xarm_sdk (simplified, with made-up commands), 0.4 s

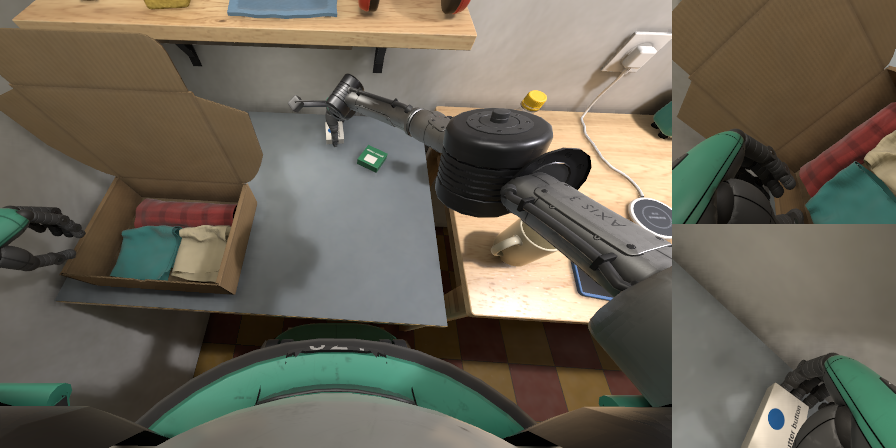R 698 7 15, 4 0 -100, 100 8 4, 67, tips 15 5 125, 21 87 125, 4 87 126, -13 87 121, -27 85 110. L 291 438 157, 26 -1 -96, -96 7 -26, 19, tips 15 -30 124, 21 -64 125, 4 -64 125, -13 -64 122, -28 -66 109. Base. Head 0 55. Camera 128 0 543, 46 0 -89, 0 -100 0
right.set_servo_cartesian([698.0, 6.9, 15.2, 177.6, 0.1, 94.6])
right.set_gripper_position(598)
right.move_thumb(15.0, 4.9, 124.5)
right.move_index(21.1, 87.4, 125.5)
right.move_middle(3.7, 87.3, 125.7)
right.move_ring(-12.5, 87.2, 121.4)
right.move_little(-27.0, 85.0, 110.4)
left.set_servo_cartesian([290.6, 437.7, 157.0, -164.7, 0.5, -93.8])
left.set_gripper_position(164)
left.move_thumb(15.1, -30.1, 124.2)
left.move_index(20.8, -63.5, 125.4)
left.move_middle(4.2, -63.8, 125.4)
left.move_ring(-12.6, -63.8, 121.8)
left.move_little(-27.7, -65.8, 109.2)
base.move(0.0, 0.0, 0.0)
head.move(0.1, 55.0)

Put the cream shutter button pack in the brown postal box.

right.set_servo_cartesian([698.0, 7.0, 15.2, 177.6, 0.1, 94.6])
right.set_gripper_position(454)
right.move_thumb(15.1, 18.4, 124.5)
right.move_index(21.1, 81.1, 125.4)
right.move_middle(3.7, 84.6, 125.0)
right.move_ring(-12.6, 85.5, 121.5)
right.move_little(-27.4, 84.7, 109.1)
left.set_servo_cartesian([290.5, 437.7, 157.0, -164.7, 0.6, -93.8])
left.set_gripper_position(166)
left.move_thumb(15.1, -30.2, 124.2)
left.move_index(20.9, -63.7, 125.5)
left.move_middle(4.2, -63.7, 125.4)
left.move_ring(-12.3, -63.2, 121.5)
left.move_little(-27.5, -65.5, 109.0)
base.move(0.1, 0.0, 0.0)
